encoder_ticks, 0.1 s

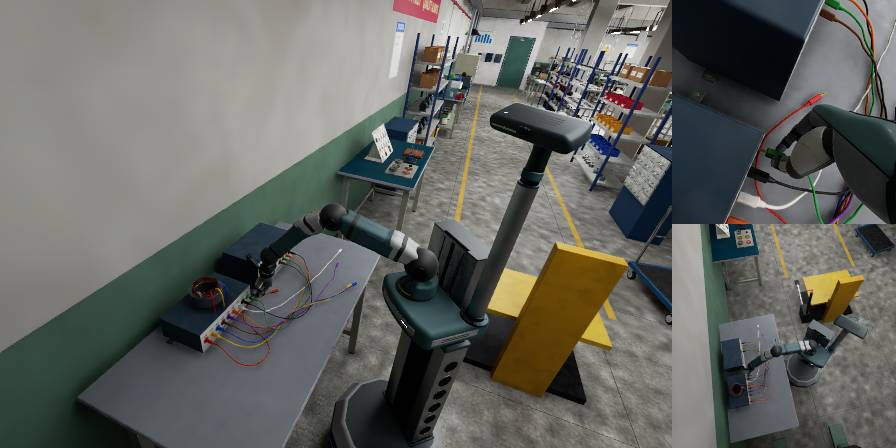R joints 39 67 74 30 110, 577 -387 54, 62 23 -75, -60 -48 -64, 0, tips 13 36 124, 16 57 126, 7 45 63. Torso joints 747. Base. Camera 698 741 1108, -33 -79 -51, -94 34 8
2494,2807,2887,2389,3299,0,13,36,124,16,57,126,7,45,63,747,0,0,2048

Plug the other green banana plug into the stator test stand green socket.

2494,2819,2861,2402,3299,0,19,66,110,22,27,110,7,45,63,747,0,0,2048
